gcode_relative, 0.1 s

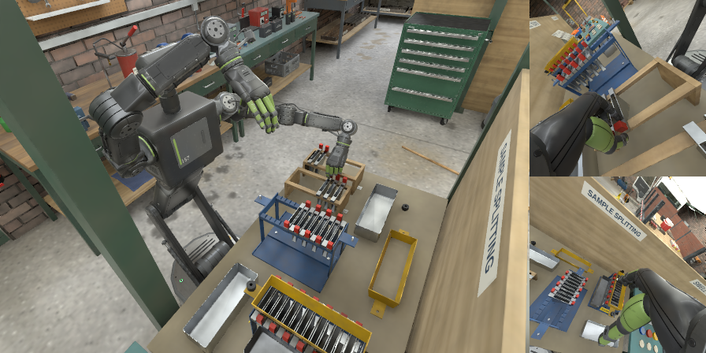R 427 9 625, 0 0 -100, 100 0 0, 96, tips 15 -12 123, 21 106 124, 4 106 125, -13 107 122, -28 104 102. L 447 454 125, 0 0 -100, -10 99 0, 15, tips 15 -26 125, 15 -68 125, 7 -44 74, -10 -40 66, -21 -39 60. Base. Camera 892 -489 1024, -50 55 -67, 77 64 -5

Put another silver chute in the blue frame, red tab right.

T2 G91 G1 X0.0 Y0.0 Z0.0 A0.0 B0.0 C0.0 S10.4
T2 M100 (thumb) -0.2 -4.9 0.0
T2 M100 (index) 0.1 4.6 0.1
